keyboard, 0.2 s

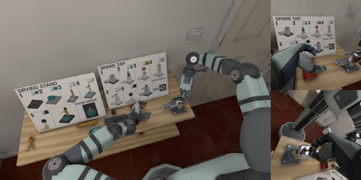R 259 737 475, -2 100 1, -29 0 -96, 18, tips 12 23 104, 20 52 105, 5 55 105, -9 36 47. L 44 745 382, 70 65 30, 40 -1 -92, 50, tips 12 -8 105, 20 -71 105, 5 -71 105, -8 -34 55. Base. Camera 909, -2 83 56, 100 3 0

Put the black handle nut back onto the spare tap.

R> d1 f2 q20 x15 thumb 1 3 -1 index -1 -1 -1 middle 0 -1 0
